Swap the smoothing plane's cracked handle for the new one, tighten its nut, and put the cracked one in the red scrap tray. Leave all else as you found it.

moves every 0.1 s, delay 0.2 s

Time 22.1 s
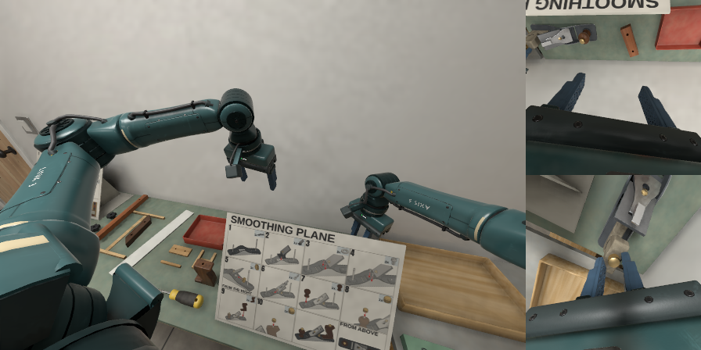C532 R578618343500600500475500597025e589545272 L496567350517594530413500549081e414530327

R500500501500559500500
R500500500500560500500e498493501
R500500500500559500500
R500500500500559500500
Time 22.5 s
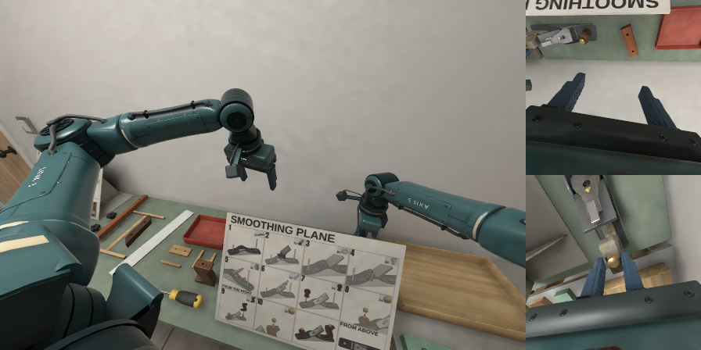C532 R578618343500600499561500579025e588544272 L496567350517594530413500549081e414530327

R500500500500559500500
R500500500500560500500
R499500500500560500500
R500500500500559500500
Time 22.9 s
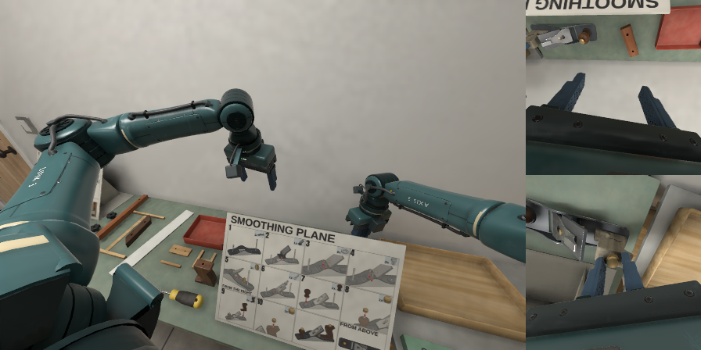C532 R578618343500600500600500502025e587542272 L496567350517594530413500549081e414530327

R500500500500559500500
R500500500500559500500
R500500500500560500500
R500500500500560500500
